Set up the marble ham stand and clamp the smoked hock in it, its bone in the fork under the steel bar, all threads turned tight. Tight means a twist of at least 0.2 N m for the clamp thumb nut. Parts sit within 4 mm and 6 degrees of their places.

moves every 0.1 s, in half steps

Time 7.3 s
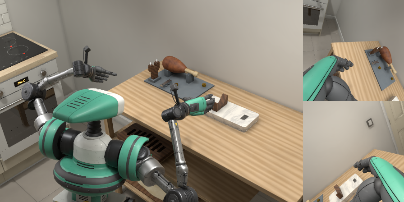C534 R531748607508538592600492495096t515488623i521606624m504606625r487607622l472604602e508794505 L429757681586545526546459421096t515512623i521394624m504394625r487393622l472396602e331769667

hold
R500494498 L500494498
R498484496e492482490 L498484496e504492502
R498472496502500500500e484464482 L498470496502500500500e506482500
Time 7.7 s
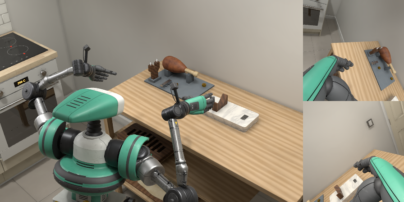C534 R531746606508538592600492495096t515488623i521606624m504606625r487607622l472604602e508793504 L429754681586545526545459421096t515512623i521394624m504394625r487393622l472396602e331769668

R498460494e486452480 L498458494e504472498
R498454494e494444486 L498452496e506468496
R498454498e498444486 L500454498e504464494
R500458500e498444486 L500458500e500464492
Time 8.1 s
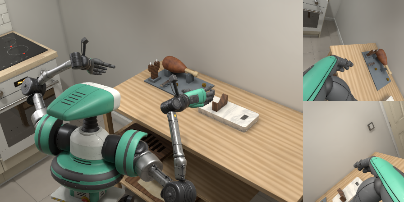C534 R531737605508537592599492495096t515488623i521606624m504606625r487607622l472604602e506781501 L428745680586545526545460421096t515512623i521394624m504394625r487393622l472396602e333761667

R500456502e496444486 L500458500e496460490
R500464500e496452488 L500464500e496466490
R500468500e498458490 L500470502e496470492
R500466502e500458490 L500468502e496468492
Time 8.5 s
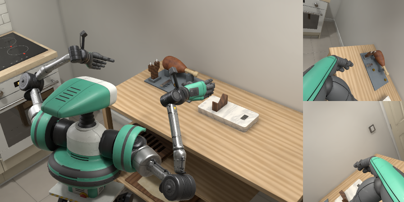C534 R531728605508537592600492495096t515488623i521606624m504606625r487607622l472604602e505770498 L428735680586545526545459421096t515512623i521394624m504394625r487393622l472396602e332753664

R500466500e500456490 L500466500e498468492
R500462500e500452490 L500462500e498464492
R500460500e500448492 L500460500e498462490
R500464500e500452492 L500464500e498464492
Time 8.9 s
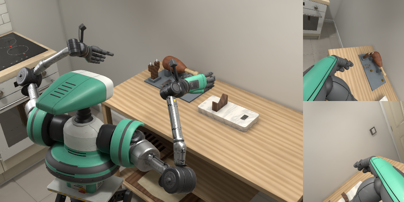C534 R531719605508537592600492495096t515488623i521606624m504606625r487607622l472604602e505759497 L428727680586545526545459421096t515512623i521394624m504394625r487393622l472396602e332745662

R500460502e502450492 L500462502e498464492
R500458504e502446492 L500458502e498460490
R502458502e500446494 L500458502e500460492
R502462502e500450494 L500462502e500464492
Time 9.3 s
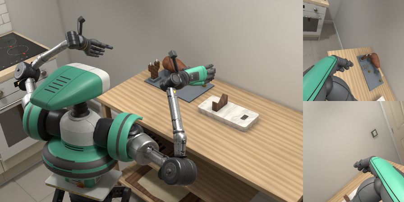C534 R531710606508537592600492495096t515488623i521606624m504606625r487607622l472604602e506748495 L428718681586545526545459421096t515512623i521394624m504394625r487393622l472396602e332737661

R500464502e500452494 L502464502e500466494
R500466502e498450492 L502468504e500466494
R500472502498500500500e494452490 L500474502498500500500e496470494
R500484502e494466492 L500486502
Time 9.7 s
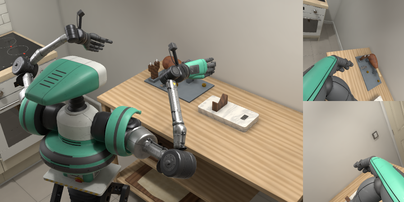C534 R531704606508538592600492495096t515488623i521606624m504606625r487607622l472604602e505737493 L429712681586545526545459421096t515512623i521394624m504394625r487393622l472396602e331729659

R502496502
R502500502
hold
L500496500
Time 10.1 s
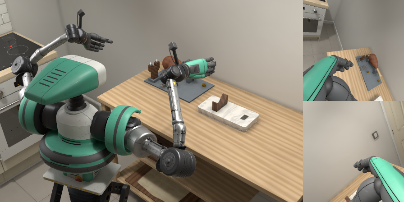C534 R532704607508538592600492495096t515488623i521606624m504606625r487607622l472604602e505736493 L429712682586545526545459421096t515512623i521394624m504394625r487393622l472396602e331729659

hold
B500500499
B502499494
B505497484
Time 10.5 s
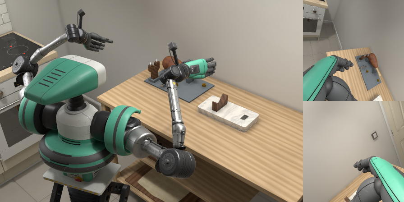C534 R532703605509538592599491494096t515488623i521606624m504606625r487607622l472604602e505736492 L430712681586545525544459420096t515512623i521394624m504394625r487393622l472396602e332729660

B509495474
B512494465
B515492457
B517490448
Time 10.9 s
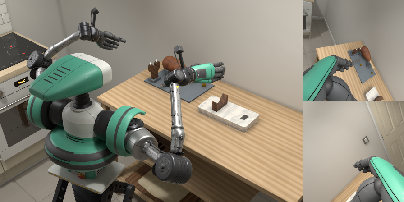C534 R541704595520538590598491482096t515488623i521606624m504606625r487607622l472604602e501736486 L449712682588545514535459416096t515512623i521394624m504394625r487393622l472396602e346729670

B520489441
B522488435
B523487429
B524486425
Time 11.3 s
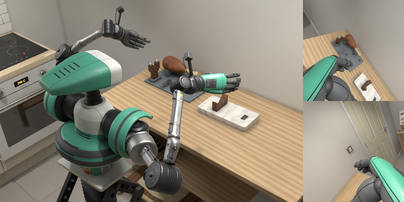C534 R554704573538538584592492462096t515488623i521606624m504606625r487607622l472604602e493736475 L481712677589545496517459410096t515512623i521394624m504394625r487393622l472396602e377729686

B525485423
B526485421
B526485420
B526485421
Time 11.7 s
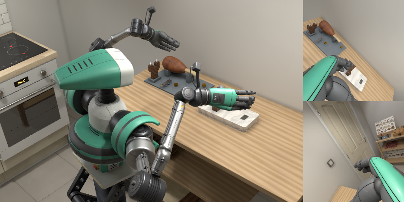C534 R562704544557538573581492441096t515488623i521606624m504606625r487607622l472604602e479736465 L517712663586545475495459409096t515512623i521394624m504394625r487393622l472396602e418729697

B525485423
B524486426
B523487431
B521488437
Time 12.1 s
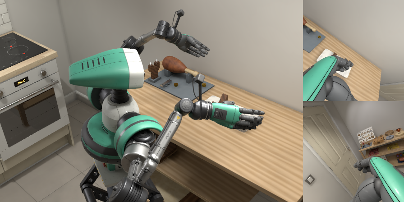C534 R564704517571538559566492425096t515488623i521606624m504606625r487607622l472604602e465736458 L546712643578545457475459412096t515512623i521394624m504394625r487393622l472396602e457729698

B519489443
B516491451
B513493459
B511495468
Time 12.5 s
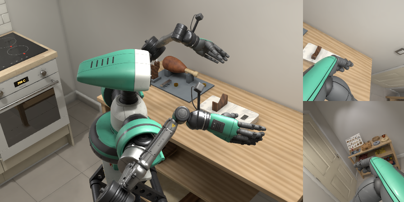C534 R562704500579538548554492417096t515488623i521606624m504606625r487607622l472604602e455736455 L562712627571545446463459417096t515512623i521394624m504394625r487393622l472396602e484729693

B508496477
B504498487
hold
hold
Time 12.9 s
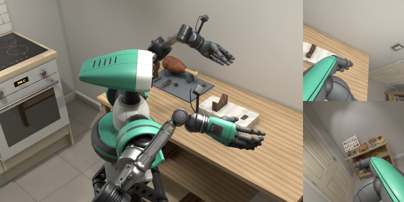C534 R561704496581538545552492415096t515488623i521606624m504606625r487607622l472604602e451736455 L565712623569545444460459418096t515512623i521394624m504394625r487393622l472396602e492729691

hold
hold
hold
hold
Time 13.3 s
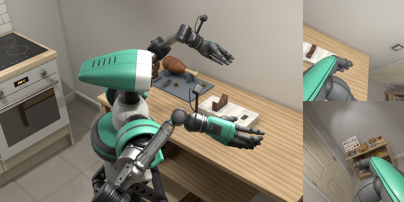C534 R561704496581538545552492415096t515488623i521606624m504606625r487607622l472604602e452736455 L565712623569545444460459418096t515512623i521394624m504394625r487393622l472396602e491729691

hold
L500500496496502500500
L500502490490504502500
L502506486484504502500
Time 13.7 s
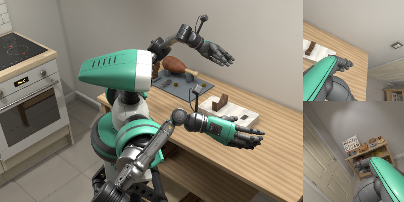C534 R560704496581538545552492415096t515488623i521606624m504606625r487607622l472604602e452736454 L565712622568543440459454421096t515512623i521394624m504394625r487393622l472396602e492729691

L504508482478506504500
L504508476472508504500
L502506474466508506500e508530500
L500504470458508509500e512536498
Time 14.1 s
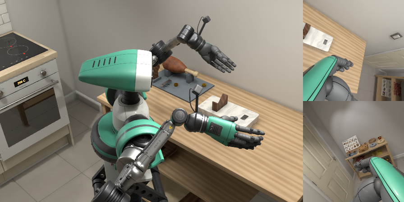C534 R561704496581538545552492415096t515488623i521606624m504606625r487607622l472604602e452736454 L565713616563530428458436436096t515512623i521394624m504394625r487393622l472396602e493734692

L500504468452508511500
L500502468446510513500
L498496472442510515500e502548502
L496492478436508519500e502556500
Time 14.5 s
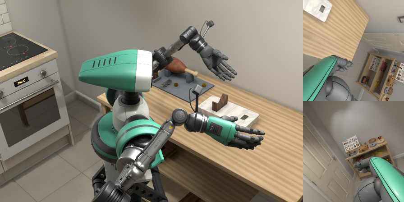C534 R561704496581538545552492415096t515488623i521606624m504606625r487607622l472604602e452736454 L565712609556504417463411471096t515512623i521394624m504394625r487393622l472396602e494743692

L496486482430506523500
L496480490424506525500
L498476504420506529500e486562502
L500472520416504531500e484568498
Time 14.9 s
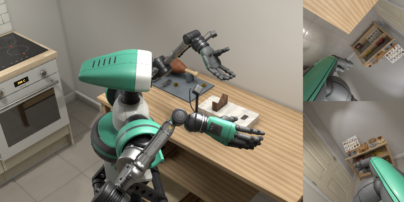C534 R561704496581538545552492415096t515488623i521606624m504606625r487607622l472604602e452736454 L564706608556468424484405528096t515512623i521394624m504394625r487393622l472396602e492755692

L502468534410504535500
L507468552407504539500
L511470572405502541500
L513476594403502541500
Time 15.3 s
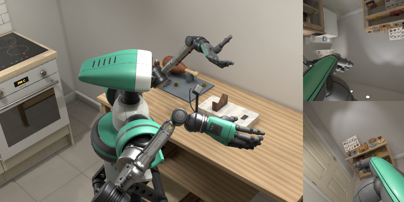C534 R561704496581538545552492415096t515488623i521606624m504606625r487607622l472604602e452736455 L566698622570444456509446584096t515512623i521394624m504394625r487393622l472396602e486770692

L516486614401502541500
L518498632399502541500
L516510648397500541500
L512526662395498539500
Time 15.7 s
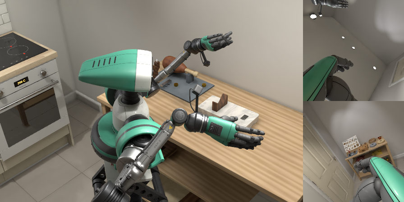C534 R561704496581538545552492415096t515488623i521606624m504606625r487607622l472604602e452736455 L571699654588452498516525596096t515512623i521394624m504394625r487393622l472396602e475783690

L504544672394498533500
L494560678394496529500
L484574682394492525500
L470586680396490521500
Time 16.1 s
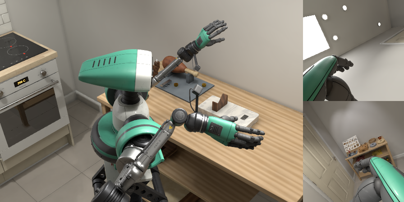C534 R561704496581538545552492415096t515488623i521606624m504606625r487607622l472604602e452736455 L569715695595485527501588548096t515512623i521394624m504394625r487393622l472396602e459793688

L454598677398486517500
L440604671402482511500
L426608661406478507500e420506485
L412610651410474503500e420498487
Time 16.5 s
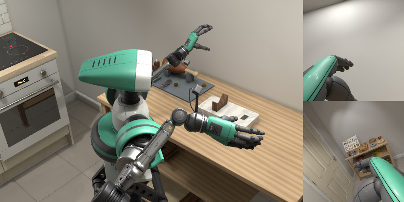C534 R561704496581538545552492415096t515488623i521606624m504606625r487607622l472604602e452736455 L555739732591517538492597476096t515512623i521394624m504394625r487393622l472396602e441795685

L400606637416470499500e422490487
L390602621422468495500e426486485
L381594608428466491500e430480485
L377586594434464491500e434476487
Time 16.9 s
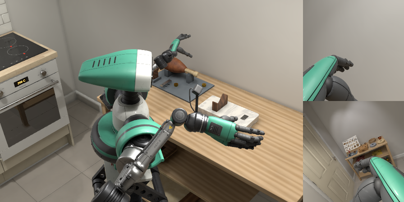C534 R561704496581538545552492415096t515488623i521606624m504606625r487607622l472604602e452736455 L530762758583537543508567426096t515512623i521394624m504394625r487393622l472396602e425793681

L377574580442462491500e440472487
L379564566448460489500e446470489
L383554554454462489500e450468491
L387544544460464491500e454468491
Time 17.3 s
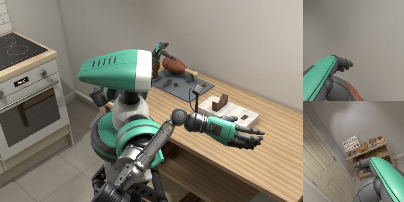C534 R561704496581538545552492415096t515488623i521606624m504606625r487607622l472604602e452736455 L503776772573548548536533413096t515512623i521394624m504394625r487393622l472396602e412786679

L394534533464464490500e460466493
L406526525470466490500e466466492
L416520519476470492500e472468494
L426512513480472492500e474472494
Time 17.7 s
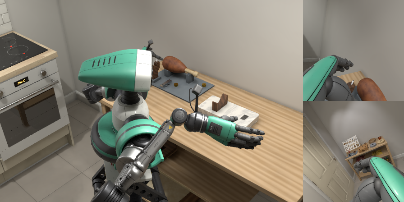C534 R561704496581538545552492415096t515488623i521606624m504606625r487607622l472604602e451736455 L482782778564554554558512419096t515512623i521394624m504394625r487393622l472396602e404779677

L436510509482476494500e480476496
L448506507486480494500e484480496
L460502505490484496500e486480498
L470500502492488498500e490484500
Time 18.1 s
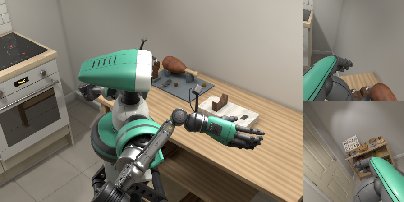C534 R561704496581538545552492415096t515488623i521606624m504606625r487607622l472604602e452736454 L471783779559557558569501428096t515512623i521394624m504394625r487393622l472396602e400774676

L480500500496492498500e496490500
L490500500498496500500
hold
L500500500500500500500
hold
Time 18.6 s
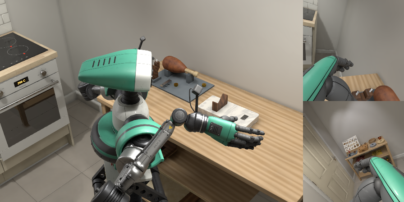C534 R561704496581538545552492415096t515488623i521606624m504606625r487607622l472604602e452736455 L469783779557557558571500430096t515512623i521394624m504394625r487393622l472396602e399773676

hold
L500522500t500496501i500504501m500504500r500505500l500503502e506520494
L500548500t500490501i500510501m500510500r500510500l500507504e514542486
L500570502t500489501i500512501m500512500r500512500l500509505e522562478
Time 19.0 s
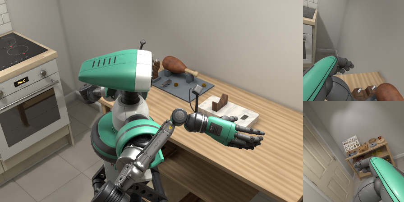C534 R561704496581538545552492415096t515488623i521606624m504606625r487607622l472604602e452736455 L469790779557557558571500430088t515505624i521402626m504401625r488401622l472400605e401778674

L500580502t500487500i500512500m500512500r500512500l501509504e520554478
L500570500t500488500i500511500m500512500r500512500l501510503e512532484
L500548498t500488500i500511500m500512500r500512500l500509502e506516490
L500526498t500487500i500511500m500512500r500512500l500508501
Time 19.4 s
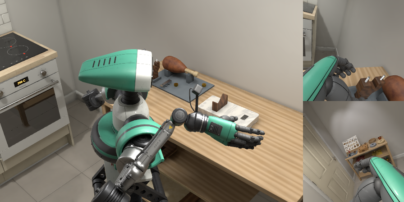C534 R561704496581538545552492415096t515488623i521606624m504606625r487607622l472604602e452736454 L469804779557557558571500430058t515490624i521417626m504416625r488416622l472413609e403786670

Lt500495500i500501500m500501500r500505500l500505500
L500500500t501481497i500508499m500504499r500504500l500506500
Lt500499500i500504500m500504500r500503500l500504500
Lt500493499i500506499l500503500
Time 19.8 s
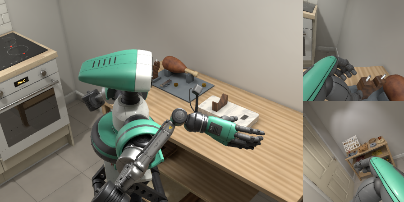C534 R561704496581538545552492415096t515488623i521606624m504606625r487607622l472604602e452736454 L469804779558557558571500430040t515479624i521424625m504422625r488422622l473420609e404786670

L500500502t499506501i500500501m500501500
L508508512i500499500m500501500l500501500
L516518522
L524526530
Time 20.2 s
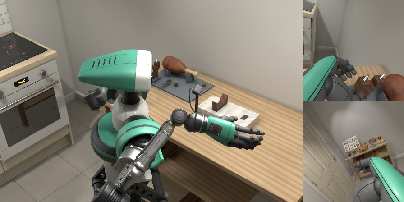C534 R560704496581538545552492415096t515488623i521606624m504606625r487607622l472604602e452736454 L471807782558557558571500430044t515482624i521424625m504423625r488423622l472421609e406787672

L528530534
L528528532e530498530
L526526526
L520518520
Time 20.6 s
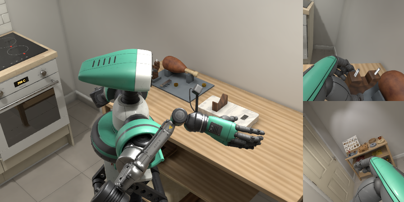C534 R561704496581538545552492415096t515488623i521606624m504606625r487607622l472604602e451736455 L477812788558557558571500430044t515483624i521424625m504424625r488423622l472421609e412787678

L514514516
L508506508
L502502502
L500500500
hold
Lt500497500i500502500m500503500r500503500l500503500
